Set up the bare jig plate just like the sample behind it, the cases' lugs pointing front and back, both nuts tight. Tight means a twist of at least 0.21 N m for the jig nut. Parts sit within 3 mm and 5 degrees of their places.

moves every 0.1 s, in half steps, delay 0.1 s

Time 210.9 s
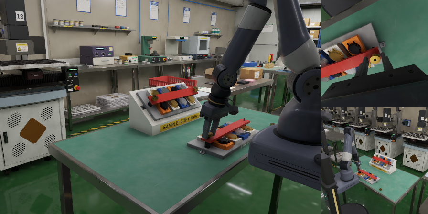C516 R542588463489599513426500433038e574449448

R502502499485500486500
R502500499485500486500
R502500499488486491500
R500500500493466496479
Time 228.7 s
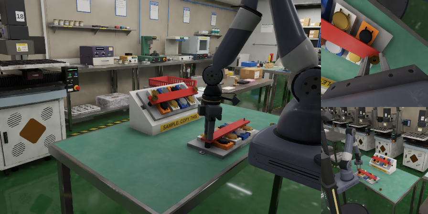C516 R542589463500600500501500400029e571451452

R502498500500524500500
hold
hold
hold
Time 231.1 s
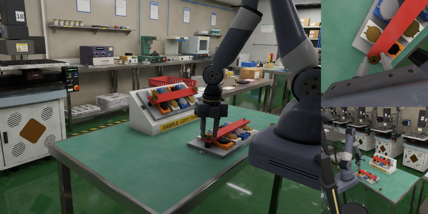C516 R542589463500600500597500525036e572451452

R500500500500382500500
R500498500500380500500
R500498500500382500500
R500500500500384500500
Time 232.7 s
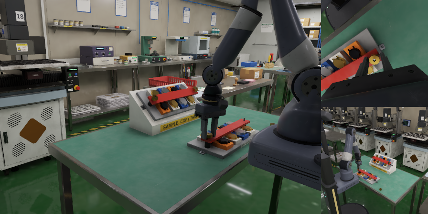C516 R542589463500600500421500439036e571451452

R502498500500464500481
R502498500500486500500
hold
hold
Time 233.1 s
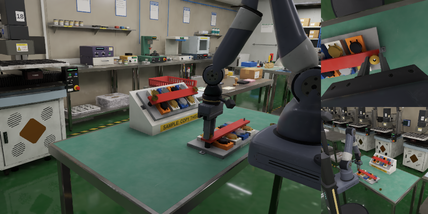C516 R542589463500600500438500422028e572451452

R500500500500518500500
R500500500500546500500
R500500500500576500500
R500500500500602500500
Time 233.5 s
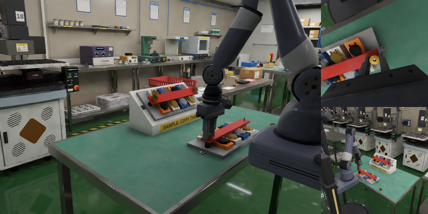C516 R542589463500600500422500438027e571451452

R500500500500614500500
R500500502500618500500
R500500502500620500500
R500500502500622500500
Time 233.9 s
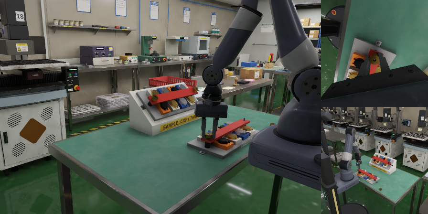C516 R542589462500600500402500518027e571451452

R500500502500618500500
R501500502500618500500
R501500502500620500500
R501500502500618500500
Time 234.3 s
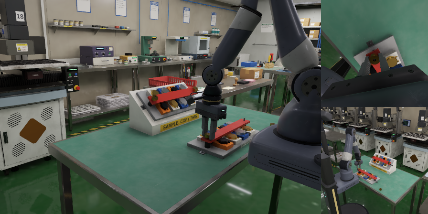C516 R541589463500600500452500588027e571451452

R501500502500618500500
R503500503500620500500
R503500503500618500500
R503500503500618500500
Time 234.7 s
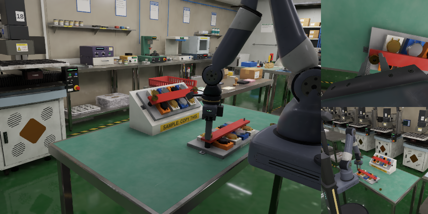C516 R541589463500600500548500588027e571451452

R503500503500618500500
R504500501500620500500
R504500501500618500500
R504500501500618500500
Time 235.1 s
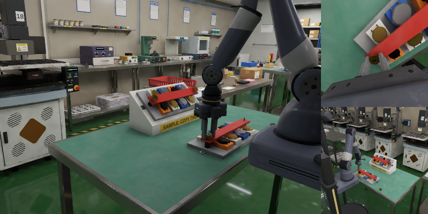C516 R542589463500600500596500528027e571451452

R504500501500618500500
R504500501500618500500
R504500499500620500500
R502500499500620500500
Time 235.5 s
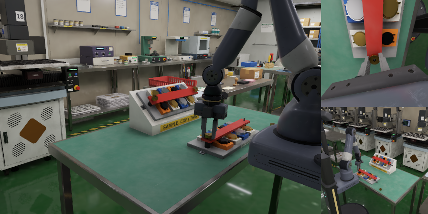C516 R542589463500600500583500444027e571451453

R502500499500620500500
R502500499500618500500
R502500499500600500500
R502500500500568500500
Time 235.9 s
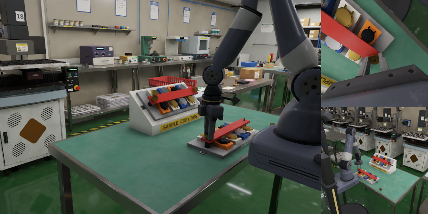C516 R542589463500600500509500400027e571451452

R502500500500538500500
hold
hold
hold
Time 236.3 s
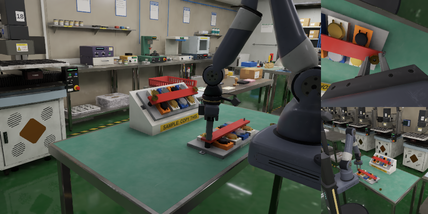C516 R542589463500600500485500401027e571451452

R502500500500500500510
R502500500500500500509
hold
hold
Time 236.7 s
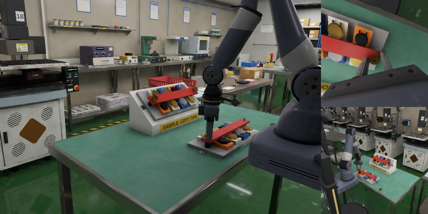C516 R542589463500600500485500401036e571451452

R500498500500482500500
R502498500500454500500
R502498500500424500500
R502500500500400500500
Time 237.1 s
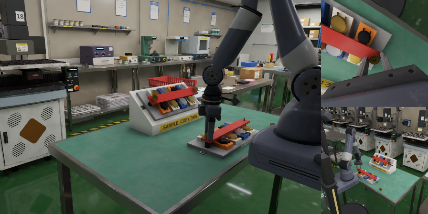C516 R542589463500600500508500400036e571451452

R501500502500386500500
R501500502500384500500
R501498502500382500500
R502498500500382500500
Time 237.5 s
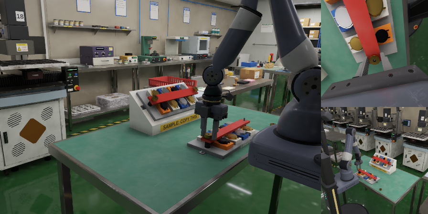C516 R542589463500600500580500439036e571451452

R500500500500384500500
R500500500500384500500
R500500502500382500500
R501498502500382500500
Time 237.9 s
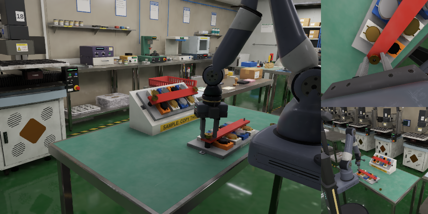C516 R542589463500600500597500523036e571451452

R502498500500384500500
R500500500500384500500
R500500500500382500500
R500500500500382500500
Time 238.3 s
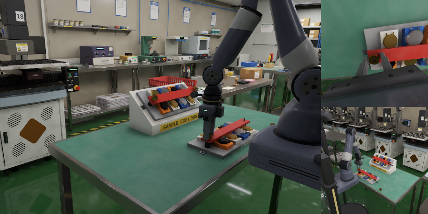C516 R542589463500600500545500589036e571451452

R502498500500384500500
R500498500500382500500
R500500498500402500500
R502500499500434500500
